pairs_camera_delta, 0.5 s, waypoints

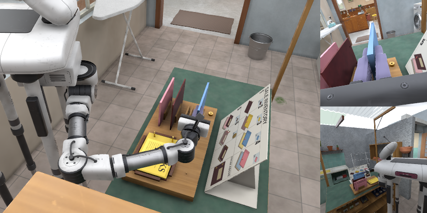R 155 11 1099, 32 -61 72, 95 25 -21, 8. Camera 916, 6 -76 -65

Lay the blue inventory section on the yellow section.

position x=-64 y=+102 z=-133 rotation rx=+3.5 ry=-6.7 rz=+8.2 grip=-8
